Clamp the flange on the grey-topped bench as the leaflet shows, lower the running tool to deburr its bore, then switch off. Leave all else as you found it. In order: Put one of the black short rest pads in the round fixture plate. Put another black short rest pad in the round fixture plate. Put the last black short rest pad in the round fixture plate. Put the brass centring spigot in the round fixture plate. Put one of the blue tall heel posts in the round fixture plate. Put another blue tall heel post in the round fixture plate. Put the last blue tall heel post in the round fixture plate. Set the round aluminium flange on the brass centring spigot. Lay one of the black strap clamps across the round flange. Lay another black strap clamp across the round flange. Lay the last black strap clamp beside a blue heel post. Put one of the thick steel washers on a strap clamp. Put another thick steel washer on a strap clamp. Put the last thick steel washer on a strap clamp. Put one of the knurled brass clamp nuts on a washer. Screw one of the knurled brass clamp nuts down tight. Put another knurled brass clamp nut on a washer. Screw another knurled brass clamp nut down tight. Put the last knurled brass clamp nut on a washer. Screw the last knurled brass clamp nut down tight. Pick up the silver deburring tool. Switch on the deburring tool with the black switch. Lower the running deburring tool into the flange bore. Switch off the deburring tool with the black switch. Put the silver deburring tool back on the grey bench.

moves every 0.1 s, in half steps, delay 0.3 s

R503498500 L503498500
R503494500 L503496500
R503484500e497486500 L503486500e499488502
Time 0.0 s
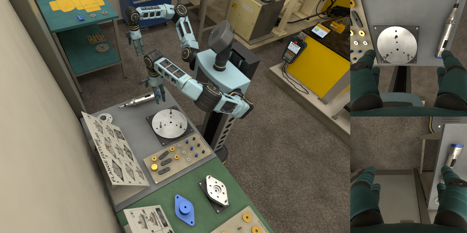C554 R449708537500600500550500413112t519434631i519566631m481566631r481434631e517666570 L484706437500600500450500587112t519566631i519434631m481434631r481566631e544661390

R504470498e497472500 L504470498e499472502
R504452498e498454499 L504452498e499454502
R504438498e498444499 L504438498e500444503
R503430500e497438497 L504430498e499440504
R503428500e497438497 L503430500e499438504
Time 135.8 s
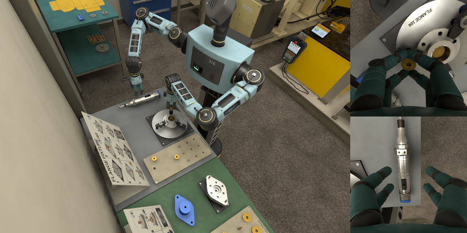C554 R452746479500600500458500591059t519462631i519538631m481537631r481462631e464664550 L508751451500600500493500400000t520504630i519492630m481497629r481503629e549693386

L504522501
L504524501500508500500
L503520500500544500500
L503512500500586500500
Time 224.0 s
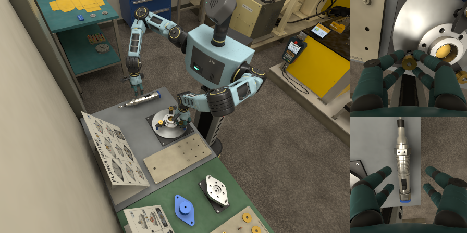C554 R452746479500600500458500591059t519462631i519538631m481537631r481462631e464664550 L523756423500600500414500551014t519515631i519485631m481485631r481515631e553650374

L503498500500344500500
L503500500500344500500
L503500500500344500500e506516489
L502500501500344500500
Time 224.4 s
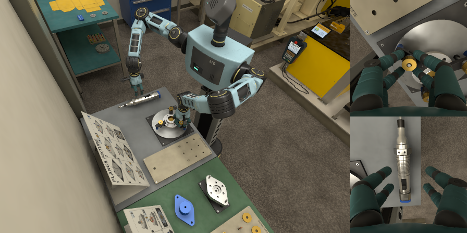C554 R452746479500600500458500591059t519462631i519538631m481537631r481462631e464664550 L523756423500600500404500471014t519515631i519485631m481485631r481515631e553651373

L503500500500344500500
L503500500500352500500
L503500500500390503500
hold
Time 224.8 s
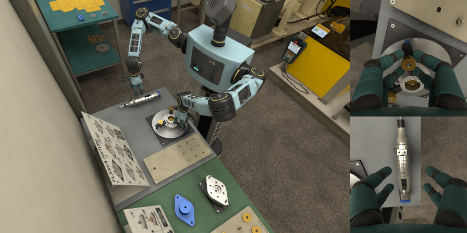C554 R452746479500600500458500591059t519462631i519538631m481537631r481462631e464664550 L523756423500600500456500410014t519515631i519485631m481485631r481515631e555654371

hold
L502498501500490500500
hold
hold
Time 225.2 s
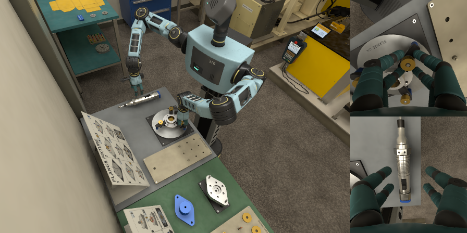C554 R452746479500600500458500591059t519462631i519538631m481537631r481462631e464664550 L523756423500600500510500401014t519515631i519485631m481485631r481515631e556656370

hold
Lt500494500i500505500m500505500r500495500
hold
Lt500494500i500505500m500505500r500495500
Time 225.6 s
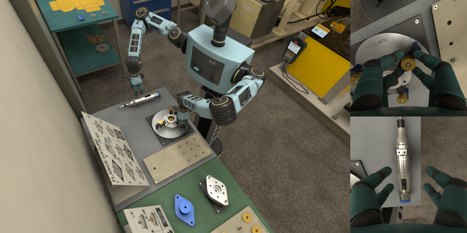C554 R452746479500600500458500591059t519462631i519538631m481537631r481462631e464664550 L523756423500600500513500401014t519515631i519485631m481485631r481515631e556656370

Lt500494500i500505500m500505500r500495500
Lt500494500i500505500m500505500r500495500
Lt500499500i500505500m500501500r500495500
Lt500497499i500503499m500503499r500497499
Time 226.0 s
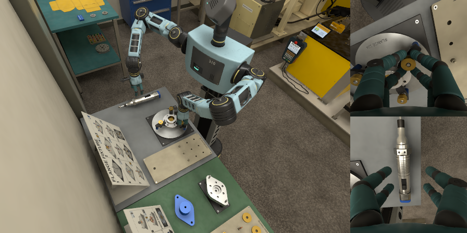C554 R452746479500600500458500591059t519462631i519538631m481537631r481462631e464664550 L523756423500600500513500401003t519509631i519490631m481489631r481510631e556656370

Lt500494497i500508496m500509496r500491496
Lt500489494i500514492m500515492r500486492
Lt500489494i500516491m500517491r500484491
L504500501500508500500t500489495e496494505
L506498499500546500500t499491496i500513494m500513494r500488494e496488505
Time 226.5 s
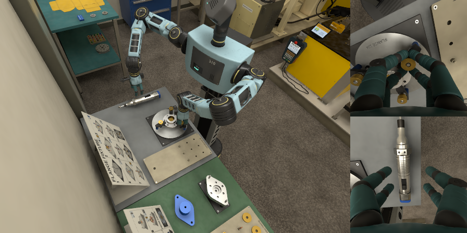C554 R452746479500600500458500591059t519462631i519538631m481537631r481462631e464664550 L523756423500600500513500401000t519506631i519493631m481492631r481507631e556656370

L506498499500590500500t499493497i500510495m500510496r500491496
L504498501500626500500
L504498501500646500500t499492496i500512494m500512494r500489494e492482509
L504498501500654500500t499491496i500514493m500514494r500487494
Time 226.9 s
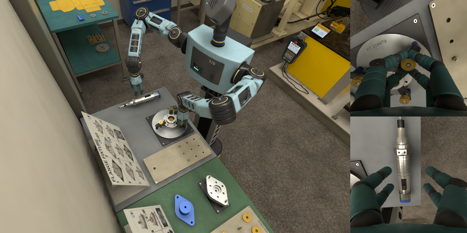C554 R451746479500600500458500591059t519462631i519538631m481537631r481462631e464664550 L523756423500600500496500400000t519505630i519493631m481493630r481506630e555655371

L506498499500656500500t499490495i500516492m500515492r500485492
L506498499500658500500m500515493e493482512
L506498499500658500500
L504498498500658500500
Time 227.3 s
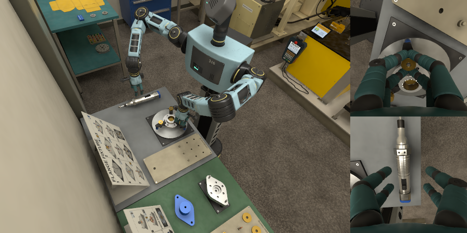C554 R451746479500600500458500591059t519462631i519538631m481537631r481462631e464664550 L523756423500600500427500432000t519505630i519493631m481494630r481506630e554653372

L504498498499656502500e493484512
L504500498499656502500
L504498501499658502500
L503498500500658500500
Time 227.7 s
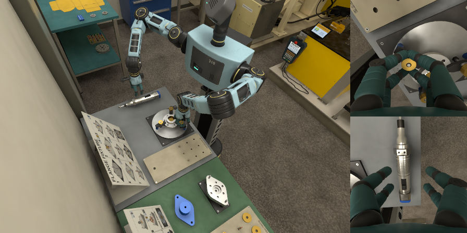C554 R451746479500600500458500591059t519462631i519538631m481537631r481462631e464664550 L523756423500600500400500507000t519505630i519493630m481494630r481506630e553651374

L503498500500658500500
L503498500500658500500e495490509
L506498499500656500500
L506500499500656500500
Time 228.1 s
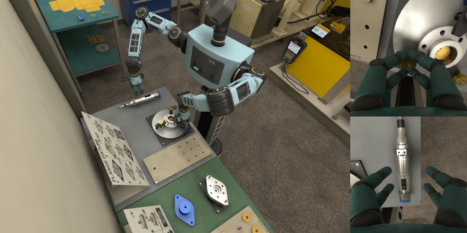C554 R451746479500600500458500591059t519462631i519538631m481537631r481462631e464664549 L523756423500600500437500578000t519505630i519493630m481494630r481506630e552649375

L506500499500656500500e495488509
L506500499500656500500
L506498499500656500500
L506498499500656500500r500485493
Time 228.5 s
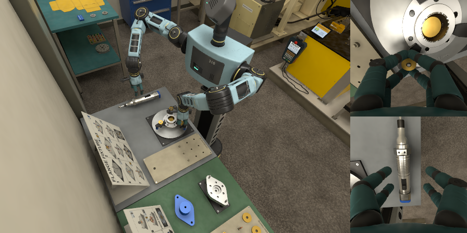C554 R451746479500600500458500591059t519462631i519538631m481537631r481462631e464664550 L523756423500600500515500599000t519505630i519493630m481494630r481506630e551647376

L506498499500656500500
L506500499500656500500e496492507
L506500499500656500500
L504500498500656500500
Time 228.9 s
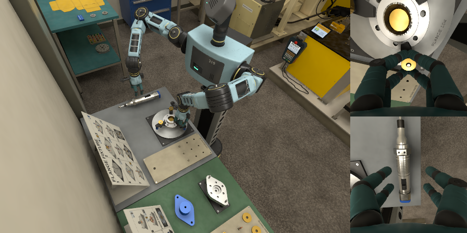C554 R451746479500600500458500591059t519462631i519538631m481537631r481462631e464664550 L523756423500600500582500557000t519504630i519493630m481494630r481506630e551646377

L504498498500656500500
L504500498500656500500e496494507
L506500499500650500500
L504500501500612500500
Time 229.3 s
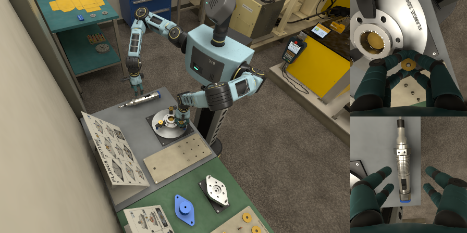C554 R452746479500600500458500591059t519462631i519538631m481537631r481462631e464664550 L523756423500600500598500478000t519504630i519493631m481494631r481506630e550645378

hold
hold
hold
hold
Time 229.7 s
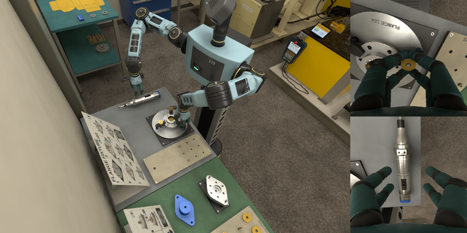C554 R451746479500600500458500591059t519462631i519538631m481537631r481462631e464664550 L523756423500600500564500423000t519504630i519493631m481494631r481506631e550644379

hold
Lr500486493
L506498499497498500500t499495497i500510495m500509495r500491495
L506498499497496500500t499504500i500500499m500499499r500501499
L506498499499488502500t499510500i500493500m500492500r500508500
L503500500500452500500t500510501i500492501m500492501r500509501
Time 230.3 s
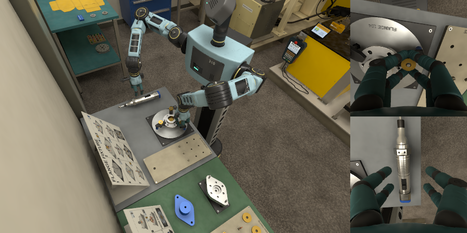C554 R451746479500600500458500591059t519462631i519538631m481537631r481462631e464664550 L523756423500600500561500421000t519504630i519493631m481494631r481506631e550644379

L503500500502412501500t500509501i500492501m500492501r500510501
L503500500502378501500t500504501m500494501r500506501
L503498500500358500500t500501500i500498500m500498500r500502500e502504494
L503498500500350500500r500499500
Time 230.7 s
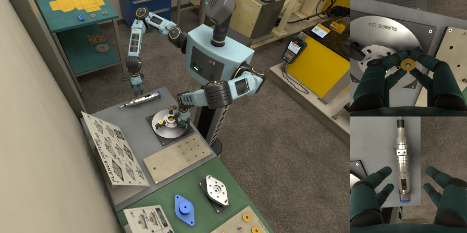C554 R452746479500600500458500591059t519462631i519538631m481537631r481462631e464664550 L523756423500600499570500428010t519513631i519487631m481487631r481512631e550645379

L503500500500346500500t500499500i500501500m500501500
L503500500500346503500m500501500e501504498
L503500500500346503500
L504498501500346503500
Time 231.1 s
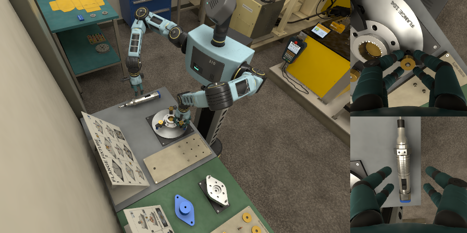C554 R452746479500600500458500591059t519462631i519538631m481537631r481462631e464664550 L523756423500600499600500493015t519516631i519484631m481484631r481516631e550645378

L504498501502344501500
L504500501500344500500e502508494
L503500500500344500500
L503500500500344500500
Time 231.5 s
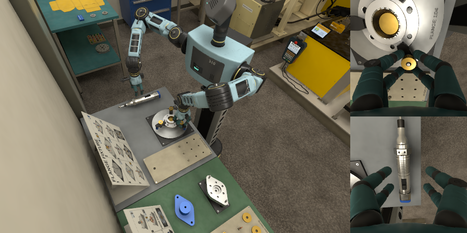C554 R452746479500600500458500591059t519462631i519538631m481537631r481462631e464664550 L524756423500600499574501567014t519515631i519485631m481485631r481515631e551646377

L503500500499346502500
L503500500499346502500e502508494
L503500500499346502500
L503498500500344503500
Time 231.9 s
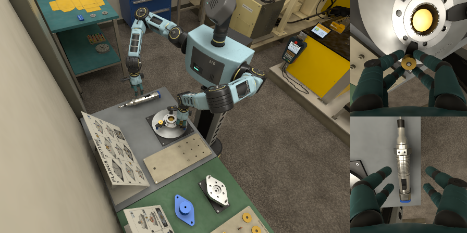C554 R452746479500600500458500591059t519462631i519538631m481537631r481462631e464664550 L524756423500600500501500600014t519515631i519485631m481485631r481515631e552648376

L503498500500344503500e505510491
L503498500502344501500
L502500501502346501500
L502500501500346500500e504512493
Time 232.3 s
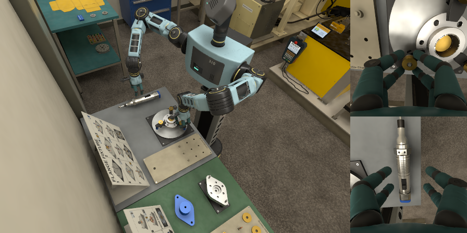C554 R452746479500600500458500591059t519462631i519538631m481537631r481462631e464664550 L524756423500600499428500569014t519515631i519485631m481485631r481515631e552649375

L503500500500346500500
L503500500500344500500
L504500501500344500500
L504500501500344500500e505516491
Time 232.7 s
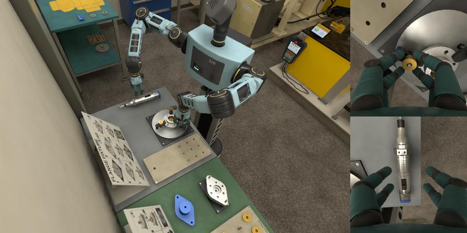C554 R452746479500600500458500591059t519462631i519538631m481537631r481462631e464664550 L523756423500600500400500495014t519515631i519485631m481485631r481515631e553651374

L503500500499352502500
L503500500499390502500
hold
hold
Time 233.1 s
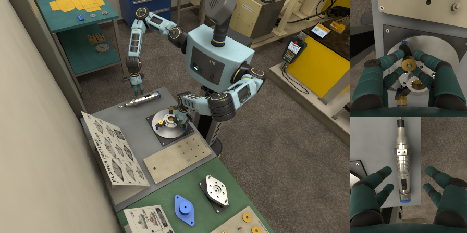C554 R452746479500600500458500591059t519462631i519538631m481537631r481462631e464664550 L524756423500600500436500423014t519515631i519485631m481485631r481515631e554654372

L503498500502490501500
hold
hold
L503500500500500500500
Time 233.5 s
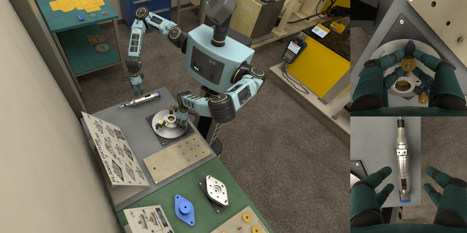C554 R452746479500600500458500591059t519462631i519538631m481537631r481462631e464664550 L524756423500600499468499405014t519515631i519485631m481485631r481515631e554654371

Lt500495500i500505500m500505500r500495500
hold
Lt500495500i500506500m500506500r500495500
Lt500495500i500506500m500503500r500499500
